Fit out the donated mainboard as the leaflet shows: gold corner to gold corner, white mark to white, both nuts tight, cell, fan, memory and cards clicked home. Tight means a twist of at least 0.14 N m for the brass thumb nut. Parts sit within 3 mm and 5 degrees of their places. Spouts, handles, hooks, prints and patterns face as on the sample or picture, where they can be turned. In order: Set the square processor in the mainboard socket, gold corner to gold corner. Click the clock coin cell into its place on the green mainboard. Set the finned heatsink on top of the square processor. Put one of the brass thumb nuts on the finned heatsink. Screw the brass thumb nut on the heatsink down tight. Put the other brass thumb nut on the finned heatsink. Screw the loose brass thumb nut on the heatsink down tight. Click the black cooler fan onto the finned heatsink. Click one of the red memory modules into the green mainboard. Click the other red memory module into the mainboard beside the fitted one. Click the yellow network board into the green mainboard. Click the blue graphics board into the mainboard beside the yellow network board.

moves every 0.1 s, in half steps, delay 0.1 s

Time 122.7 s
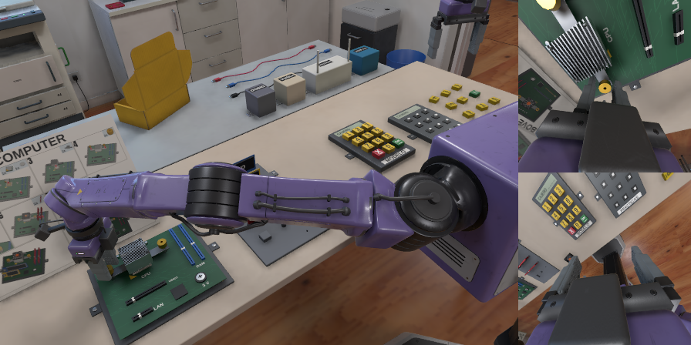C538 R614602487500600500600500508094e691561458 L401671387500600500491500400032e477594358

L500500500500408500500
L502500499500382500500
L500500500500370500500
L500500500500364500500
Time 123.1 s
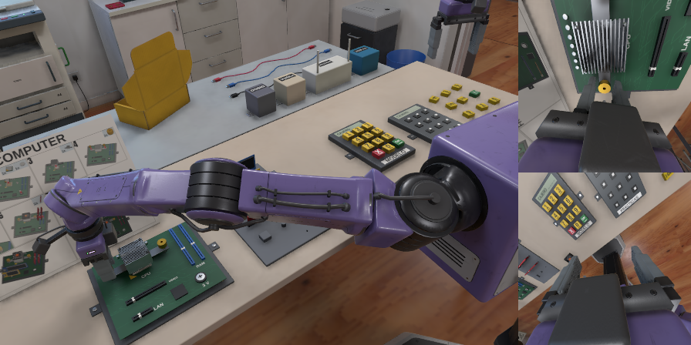C538 R614602487500600500600500508094e691561458 L401671387500600500543500410032e477593359

L500500500500362500500
L500498500500362500500
L500498500500362500500
L500498500500362500500
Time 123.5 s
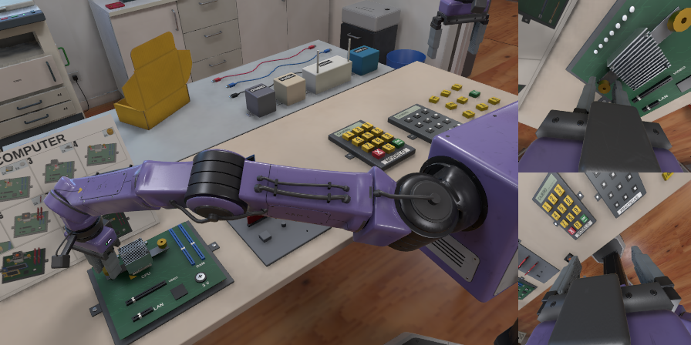C538 R614602487500600500600500508094e691561458 L401671387500600500595500470032e478592361

L502500499500362500500
L502500499500362500500
L500500500500362500500
L500500500500362500500
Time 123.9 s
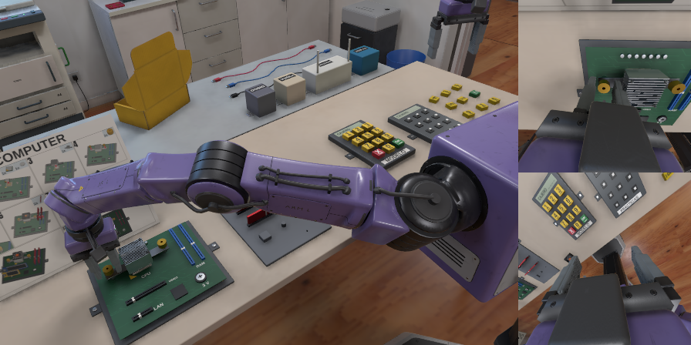C538 R614602487500600500600500508094e691561458 L401671387500600500592500540032e478590364

L500500500500362500500
L500500500500362500500
L500500500500362500500
L500498500500362500500
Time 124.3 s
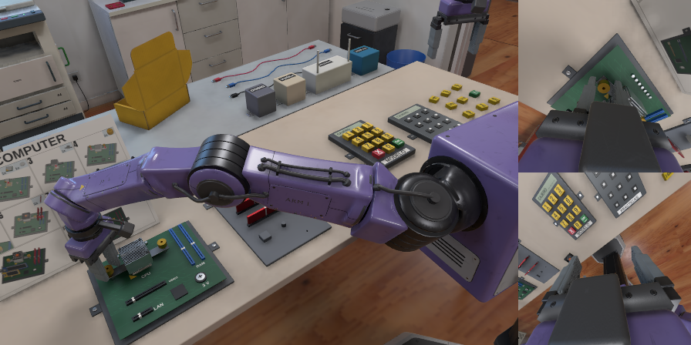C538 R614602487500600500600500508094e691561458 L401671387500600500523500597032e479590367

L500498500500362500500
L502500499500362500500
L502500499500362500500
L500500500500362500500
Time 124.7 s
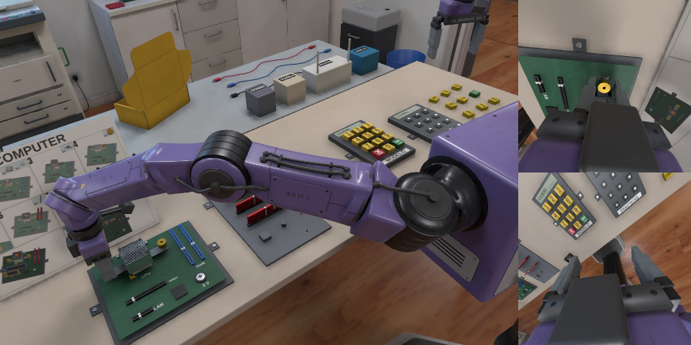C538 R614602487500600500600500508094e691561458 L401671387500600500445500583032e479590370

L500500500500368500500
L500500500500376500500
L500500500500404500500
L500498500500444500500
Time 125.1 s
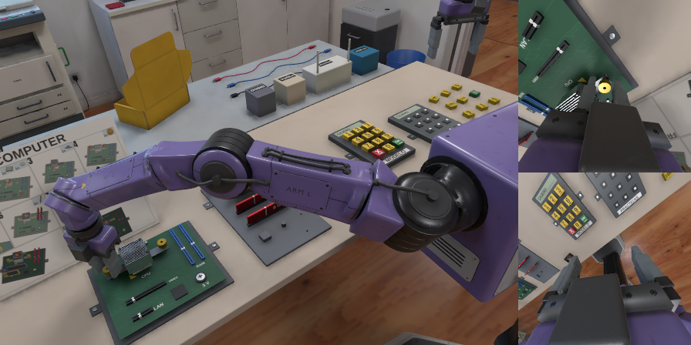C538 R614602487500600500600500508094e691561458 L402671387500600500402501521032e480590373

hold
hold
L500500500
hold
L500500500500500500483
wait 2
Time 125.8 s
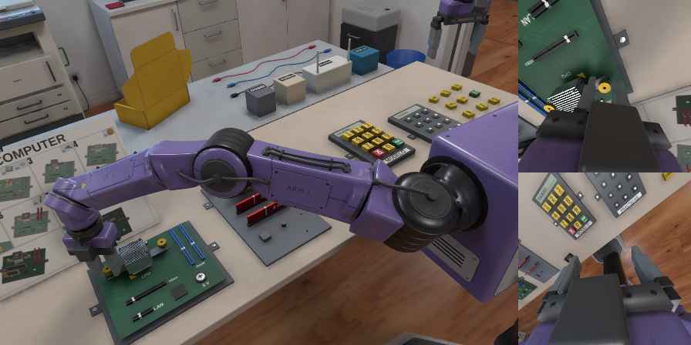C538 R614602487500600500600500508094e691561458 L401671387500600500400500505032e480590374

hold
hold
hold
L502500499500520500500
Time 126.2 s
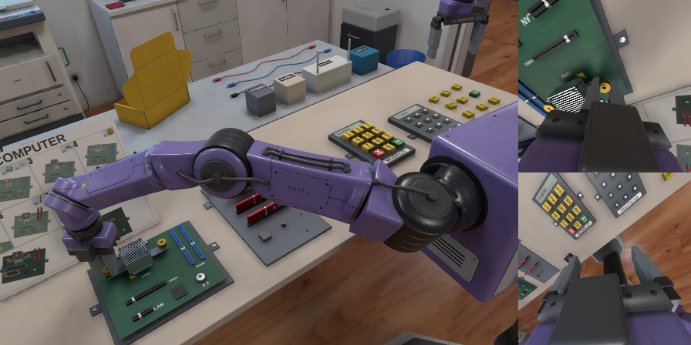C538 R614602487500600500600500508094e691561458 L401671387500600500400500505021e480590374

L502500499500554500494
L500500500500590500500
L500500500500616500500
L500500500500630500500
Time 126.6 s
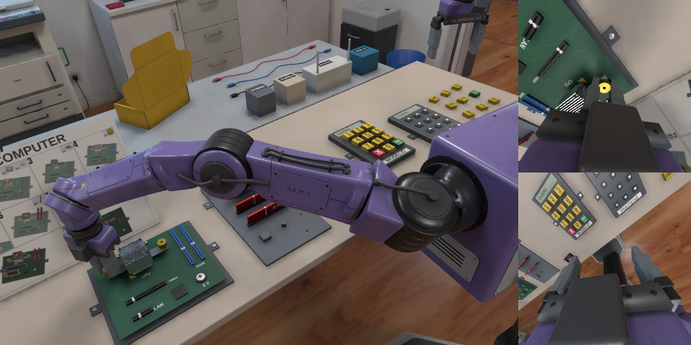C538 R614602487500600500600500508094e691561458 L401671387500600500407500538021e480590373

L500500500500636500500
L500500500500638500500
L500500500500638500500
L500500500500638500500
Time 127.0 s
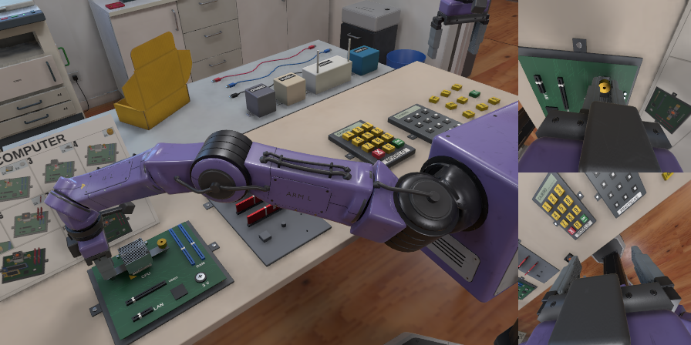C538 R614602487500600500600500508094e691561458 L401671387500600499463501593021e479590370

L500500500500638500500
L500500500502638499500
L500500500500638500500
L501500502500638500500
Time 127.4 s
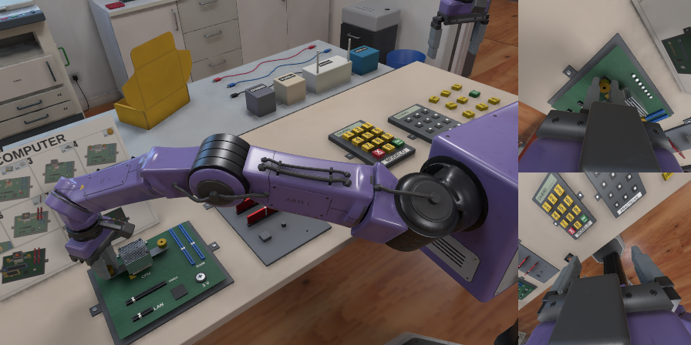C538 R614602487500600500600500508094e691561458 L401671387499600500533500594021e479589367

L501500502500638500500
L501500502499638498500
L501500502499638498500
L501500502500638500500
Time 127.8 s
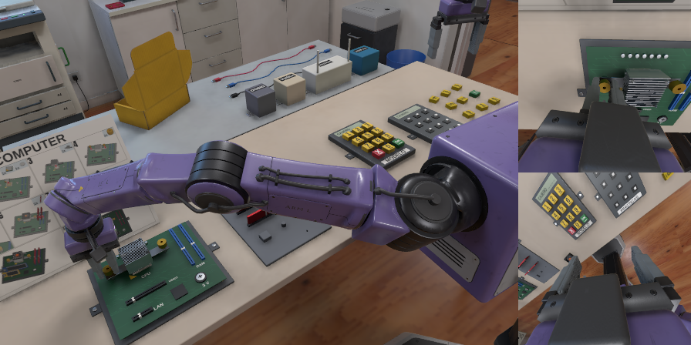C538 R614602487500600500600500508094e691561458 L401671387500600500595500530021e478590364

L501500502502638499500
L501500502502638499500
L501500502502638499500
L502500501500638500500
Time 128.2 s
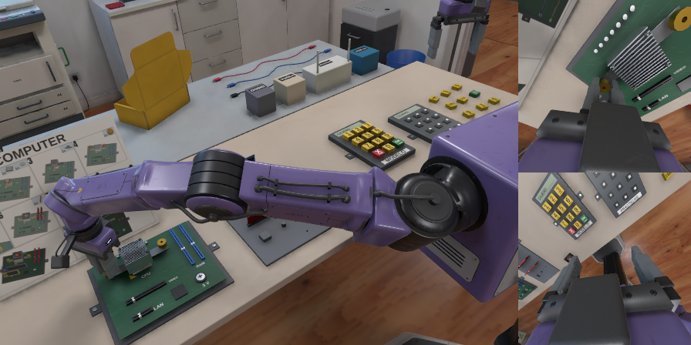C538 R614602487500600500600500508094e691561458 L401671387500600500587500451021e478592361

L502500501500638500500
L502500501500632500500
L502500501499624498500
L502500501499596498500
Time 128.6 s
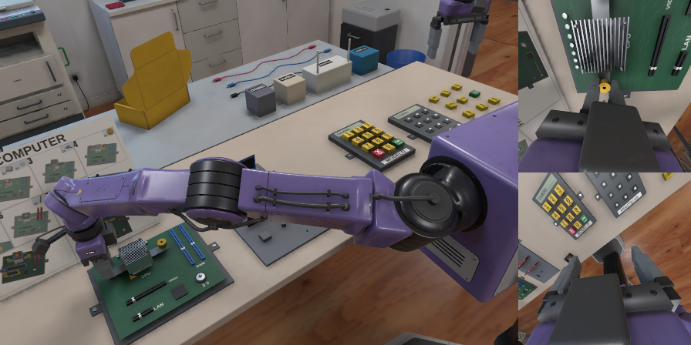C538 R614602487500600500600500508094e691561458 L401671387500600500525500403021e477593359

L502500501499556498500
hold
L502500501500506500500
hold
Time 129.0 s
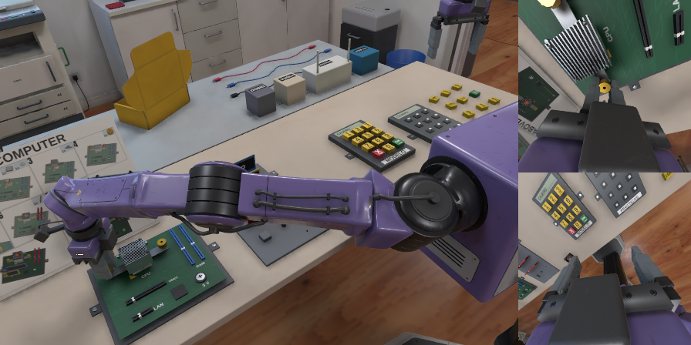C538 R614602487500600500600500508094e691561458 L401671387500600500492500400021e477594358

hold
hold
L502500501500498500511
hold
hold
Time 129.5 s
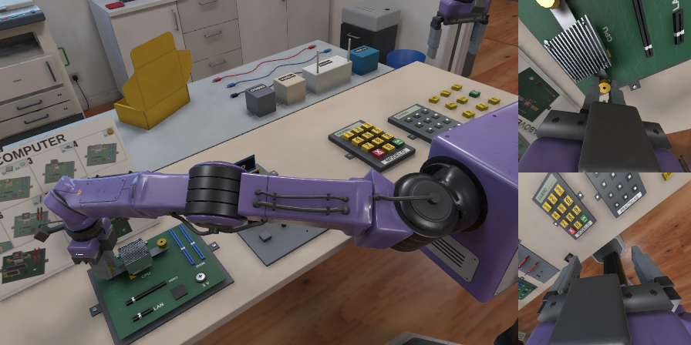C538 R614602487500600500600500508094e691561458 L401671387500600500491500400021e477594358

hold
L499500498500482500500
L499502498500448500500
L500500500500410500500
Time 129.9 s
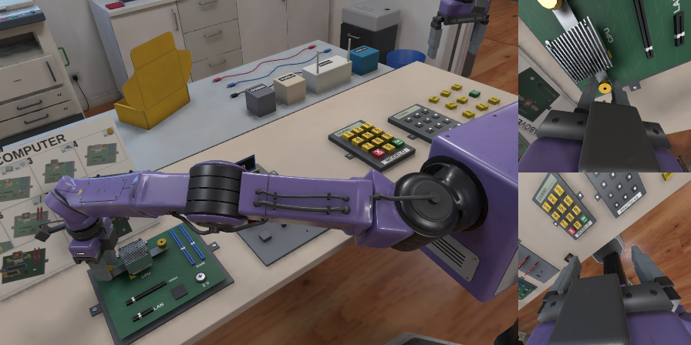C538 R614602487500600500600500508094e691561458 L401671387500600500494500400032e477594358

L500500500500382500500e501498504
L501498502500368500500
L500500500500364500500
L500500500500362500500
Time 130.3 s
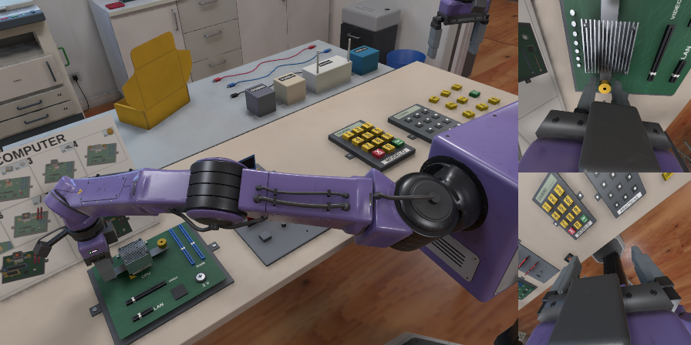C538 R614602487500600500600500508094e691560458 L401671387500600500552500415032e477593359

L500500500500362500500
L502498499500362500500
L502500499500362500500
L500500500500362500500
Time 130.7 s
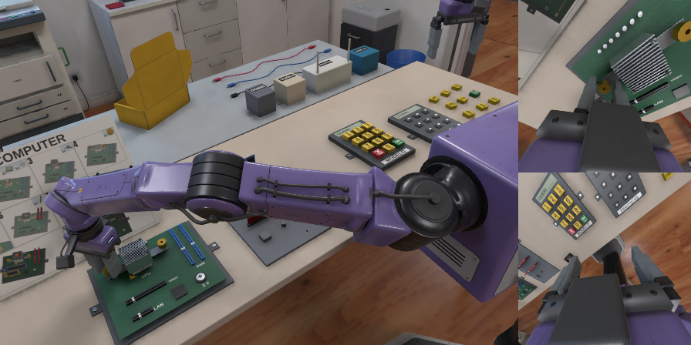C538 R614602487500600500600500508094e691560458 L401671387500600500598500480032e477592361

L500500500500362500500
L500498500500362500500
L500498500500362500500
L500498500500362500500
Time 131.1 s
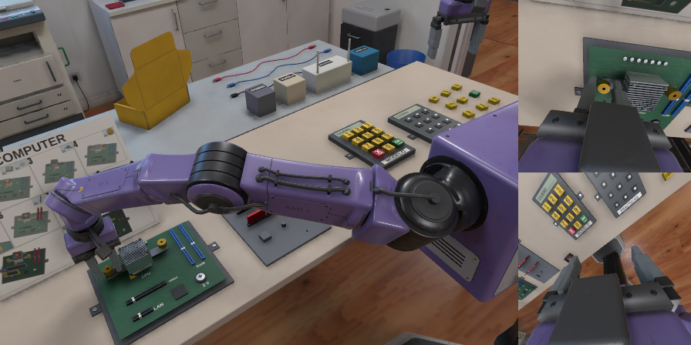C538 R614602487500600500600500508094e691560458 L401672387500600500581500558032e478590364

L500500500500360500500
L501500498500360500500
L499500498500362500500
L500500500500362500500
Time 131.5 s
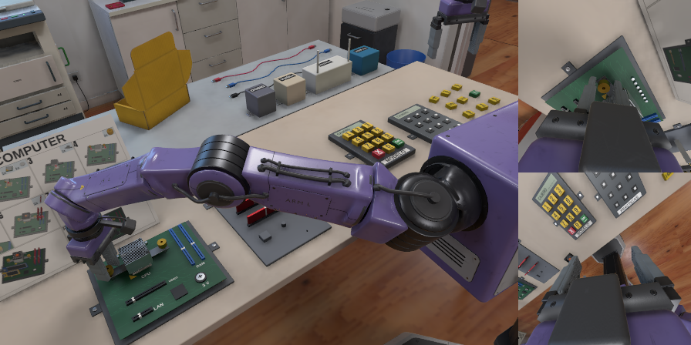C538 R614602487500600500600500508094e691560458 L401671387500600500522500597032e479590368

L500500500500362500500
L502500499500362500500
L500500500500362500500
L500500500500368500500
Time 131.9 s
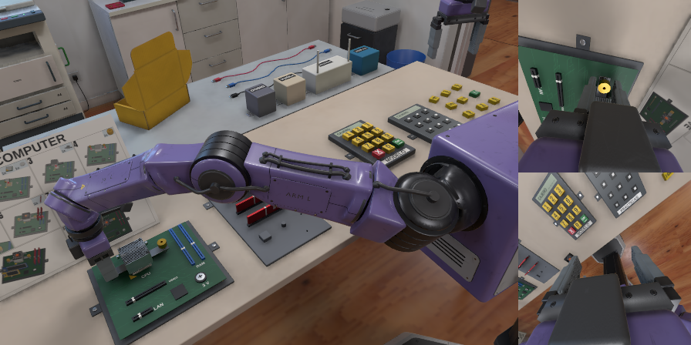C538 R614602487500600500600500508094e691560458 L401671387500600500435500576032e479590371

L500500500500376500500
L500498500500404500500
L500498500500444500500
hold
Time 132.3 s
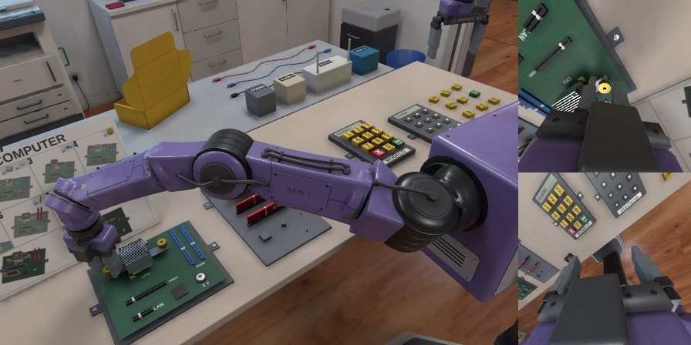C538 R614602487500600500600500508094e691560458 L401672387500600500401501513032e480590373

hold
L500500500
hold
L500500500500500500484
hold
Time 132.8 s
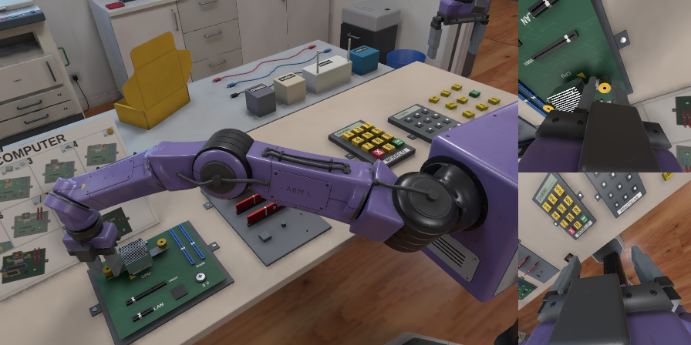C538 R614602487500600500600500508094e691560458 L401671387501600500400501504032e480591373

hold
hold
L502500499500518500500
L502500499500552500494
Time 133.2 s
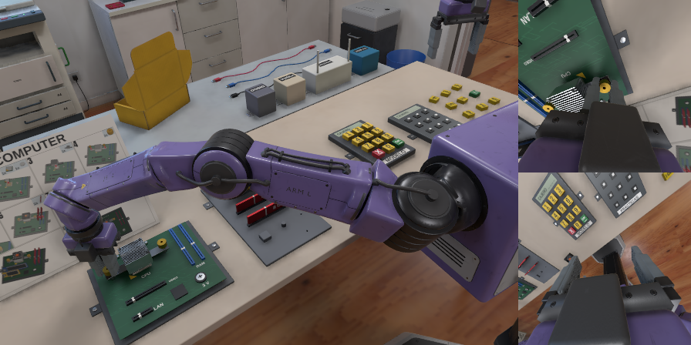C538 R614602487500600500600500508094e691560458 L401671387500600500400500504021e480591373

L500500500500590500500
L500500500500618500500
L500500500500630500500
L500500500500636500500
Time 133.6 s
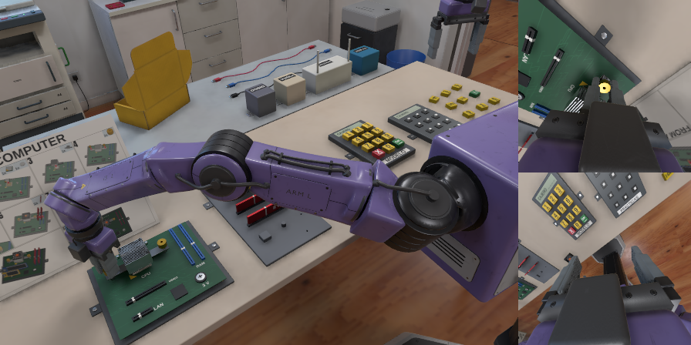C538 R614602487500600500600500508094e691560458 L401671387500600499411500545021e480590372

L500500500500638500500
L500500500502638499500
L500500500502638499500
L500500500500638500500
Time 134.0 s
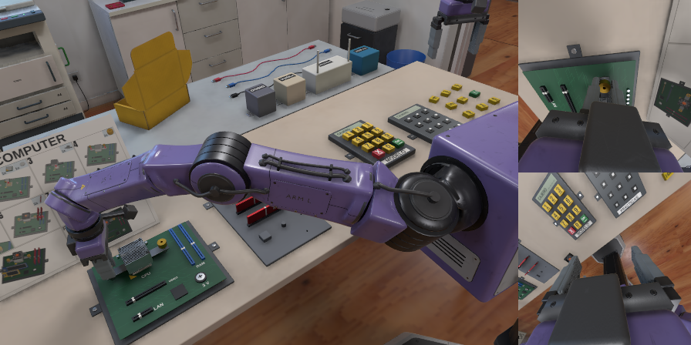C538 R614602487500600500600500508094e691560458 L401671387500600500481500598021e479590369

L500500500500638500500
L500500500500638500500
L501500502500638500500
L501500502500638500500
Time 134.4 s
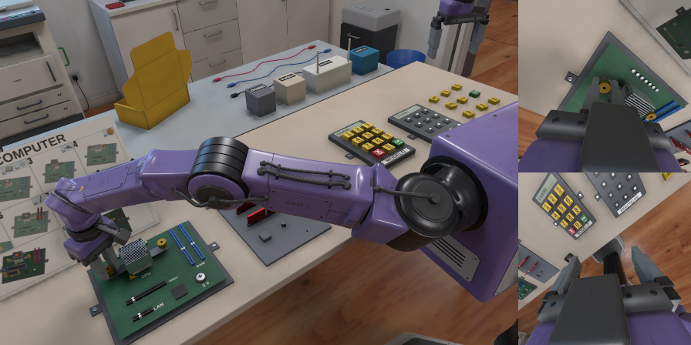C538 R614602487500600500600500508094e691560458 L401671387500600500559500581021e478590366

L501500502500638500500
L501500502500638500500
L501500502500638500500
L501500502500638500500
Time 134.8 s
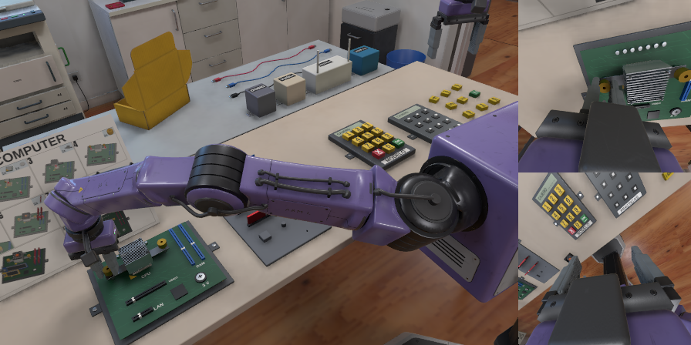C538 R614602487500600500600500508094e691560458 L401672387500600500599500512021e478591363

L501500502500638500500
L501500502500638500500
L502500501499638498500
L502500501499638498500
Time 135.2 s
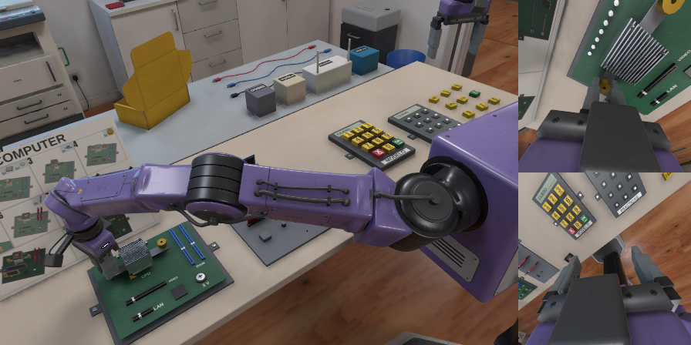C538 R614602487500600500600500508094e691560458 L401672387500600500576500435021e477592360

L502500501499634498500
L502500501499624498500
L502500501500596500500
L502500501500556500500
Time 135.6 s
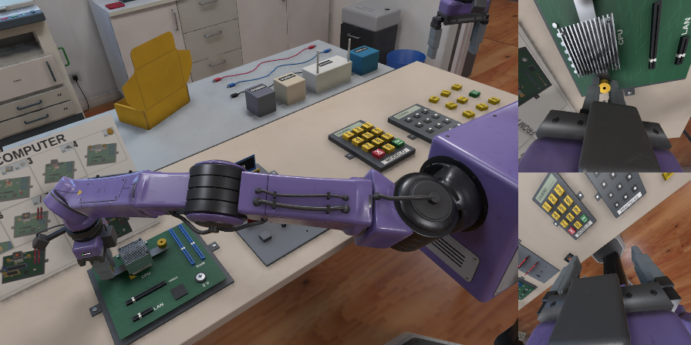C538 R614602487500600500600500508094e691560458 L401672387500600500509500400021e477594358

hold
hold
hold
hold
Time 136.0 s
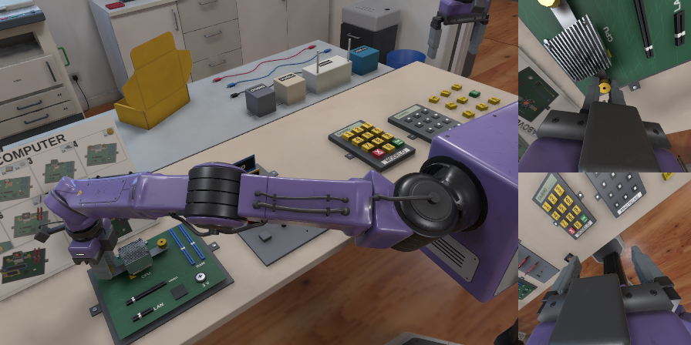C538 R614602487500600500600500508094e691560458 L401672387500600500492500400021e477594358

L502500501501498498511
hold
hold
L500500500500500500500
L500500500500480500500
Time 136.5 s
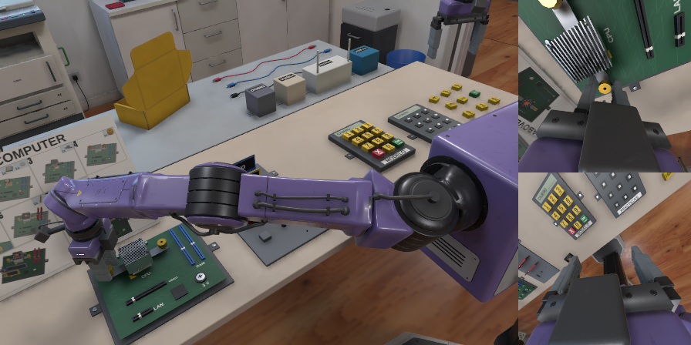C538 R614602487500600500600500508094e691560458 L401672387501600500493500400032e477595358

L500500500500446500500
L500500500500410500500
L502500499498384501500
L500500500498370501500
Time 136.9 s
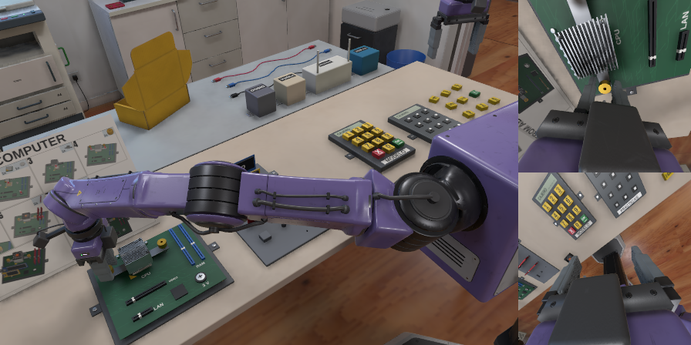C538 R614602487500600500600500508094e691560458 L401672387501600500511500401032e477594359

L500498500500364500500
L499498498500362500500
L500498500500362500500
L500500500500362500500
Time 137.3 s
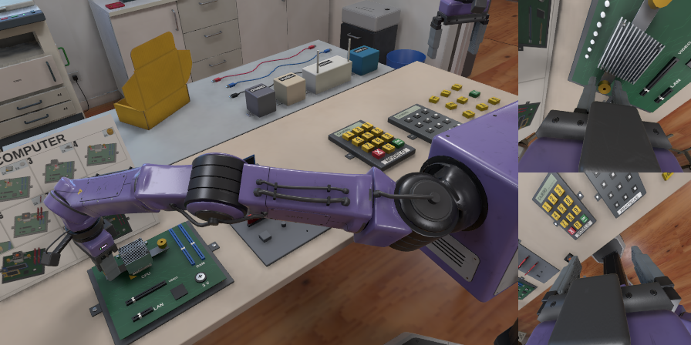C538 R614602487500600500600500508094e691560458 L401672387500600500582500443032e477592361

L500500500500362500500
L502500499500362500500
L502500499500362500500
L500500500500362500500
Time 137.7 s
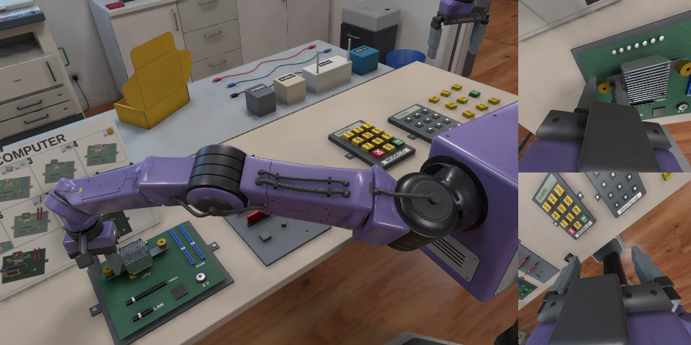C538 R614602487500600500600500508094e691560458 L401672387500600500598500522032e478591363

L500500500500362500500
L500500500500362500500
L502500499500362500500
L500500500500362500500
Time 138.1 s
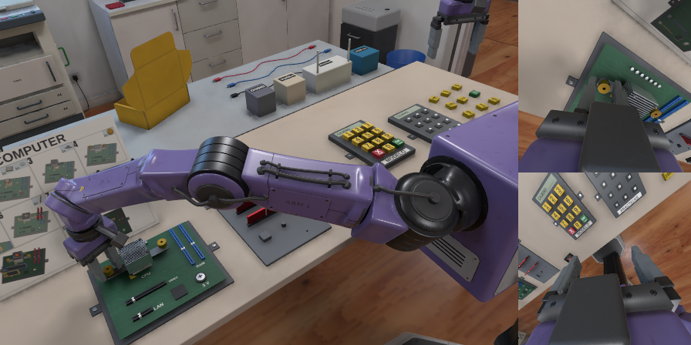C538 R614602487500600500600500508094e691560458 L401672387500600500550500586032e479590367

L500498500500362500500
L500498500500362500500
L500500500500362500500
L500500500500362500500
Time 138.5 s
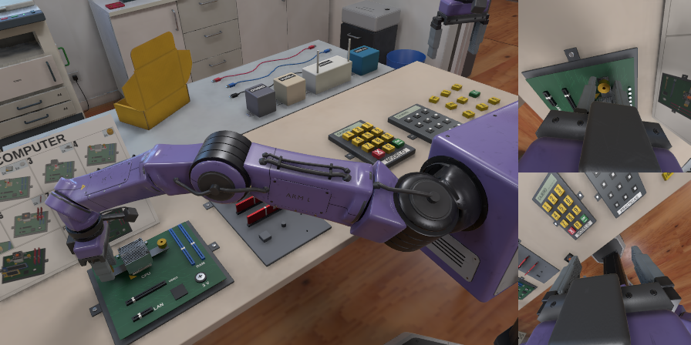C538 R614602487500600500600500508094e691560458 L401672387500600500471500596032e479590370

L500500500500362500500
L500500500500368500500
L500500500500378500500
L499500498500406500500
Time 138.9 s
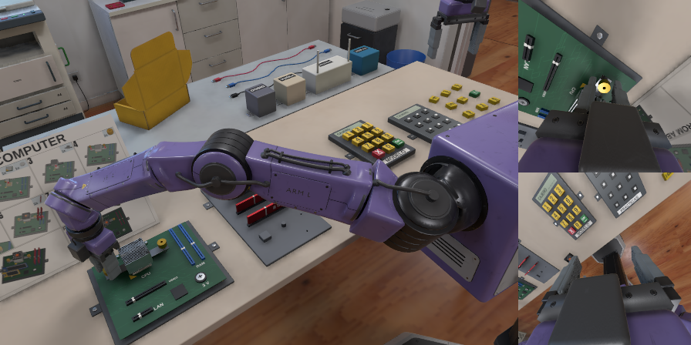C538 R614602487500600500600500508094e691560458 L401672387500600499410500544032e480590373

L500498500500444500500
hold
hold
hold
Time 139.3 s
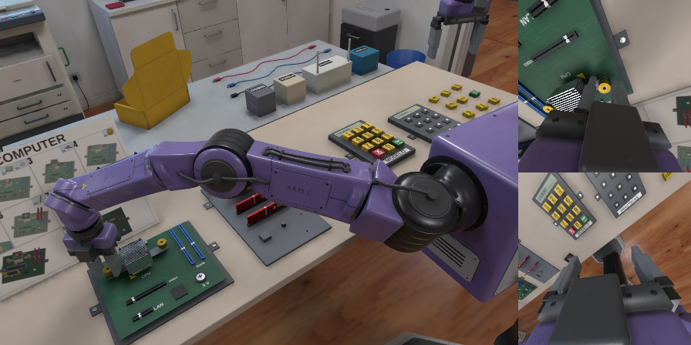C538 R614602487500600500600500508094e691560458 L401672387500600499400500504032e480591374

hold
L500500500500500500481
hold
hold
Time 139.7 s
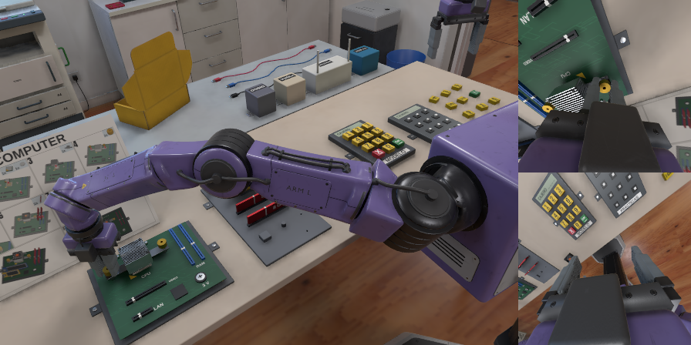C538 R614602487500600500600500508094e691560458 L401672387500600499400500503021e480591374

hold
L502500499500520500500
L502500499500554500490
L502500499500590500500
L500500500500616500500
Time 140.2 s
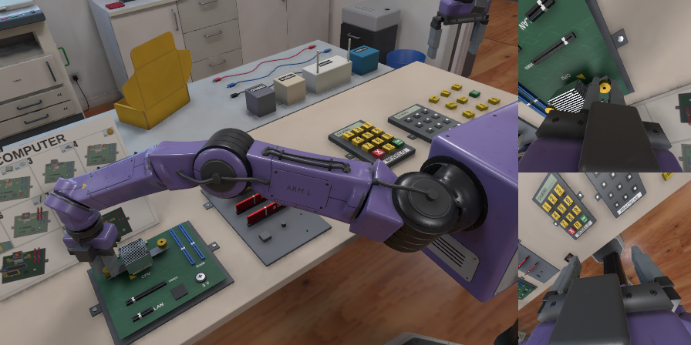C538 R614602487500600500600500508094e691560458 L401672387500600499401500514020e480591374

L500500500500630500500
L500500500500636500500
L500500500500638500500
L500500500500638500500
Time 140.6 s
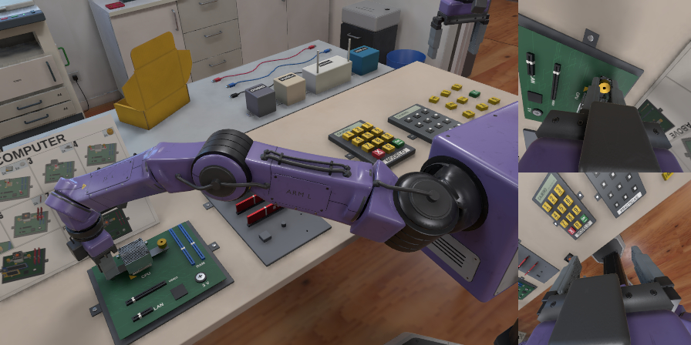C538 R614602487500600500600500508094e691560458 L401672387500600499428500569020e479590371

L500500500500638500500
L500500500500638500500
L500500500499638498500
L500500500499638498500
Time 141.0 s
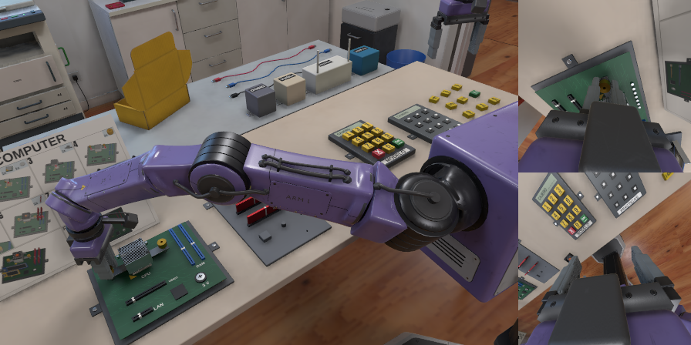C538 R614602487500600500600500508094e691560458 L401672387499600500512500599020e479589368

L501500502499638498500
L501500502500638500500
L501500502500638500500
L501500502500638500500
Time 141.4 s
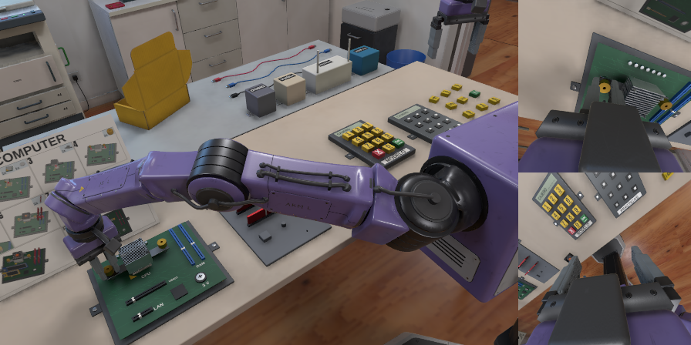C538 R614602487500600500600500508094e691560458 L401672387500600500581500559020e478590365

L501500502500638500500
L501500502500638500500
L501500502500638500500
L501500502500638500500
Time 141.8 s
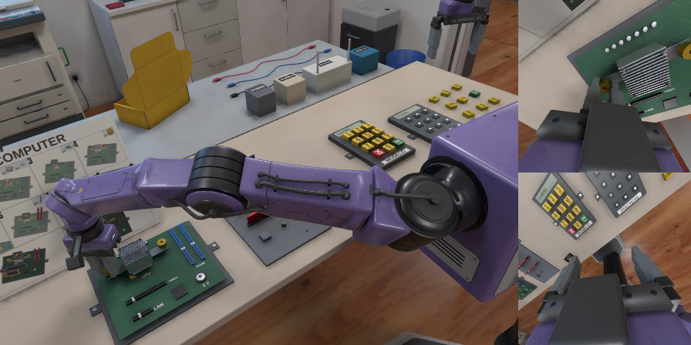C538 R614602487500600500600500508094e691560458 L401672387500600500598500481020e478591362

L502500501500640500500
L502502501499640498500
L502502501499634498500
L502500501500624500500
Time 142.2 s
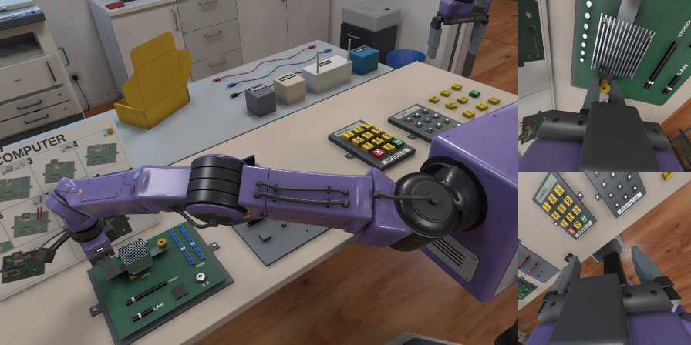C538 R614602487500600500600500508094e691560458 L401672387500600500554500416020e477593360

L500500500502598499500
L500500500502560499500
hold
L501500502500510500500
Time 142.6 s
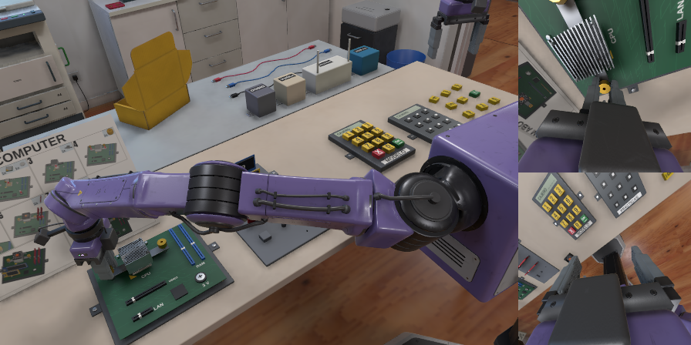C538 R614602487500600500600500508094e691560458 L401672387500600500497500400021e477594358

hold
hold
hold
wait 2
L500500500500516500500
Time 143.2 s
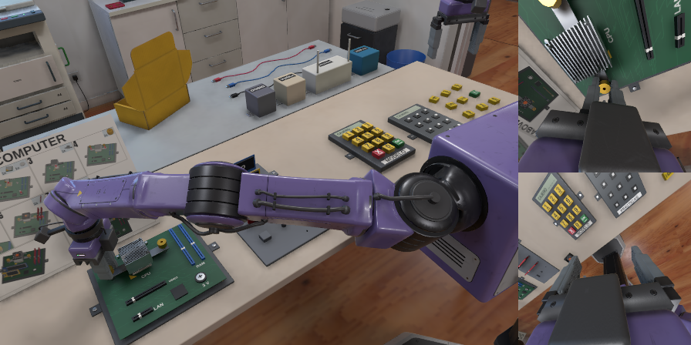C538 R614602487500600500600500508094e691560458 L401672387500600500494500400021e477594358

L500500500500530500500
L500500500500540500500
L500500500500540500500
L500500500500530500500
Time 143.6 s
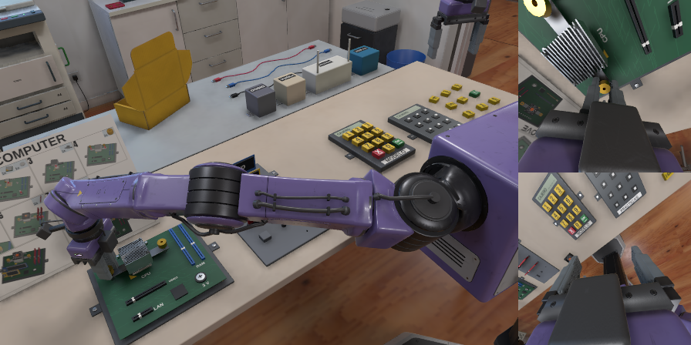C538 R614602487500600500600500508094e691560458 L401672387500600500482500402021e477594358

hold
hold
hold
hold
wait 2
